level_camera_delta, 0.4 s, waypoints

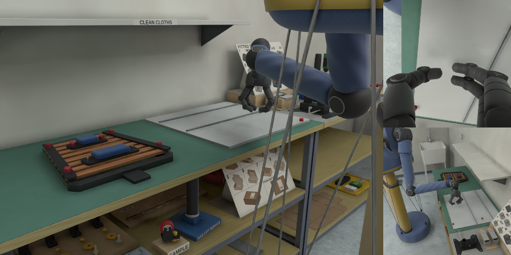R 275 360 1466, -1 100 0, -79 0 61, 18, tips 0 -22 159, 15 19 160, -15 19 160. Base. Camera 1199, 0 28 96, 100 0 0

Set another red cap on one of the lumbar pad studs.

R634500552500487499501t500500500i500500500m500500500 B500500500
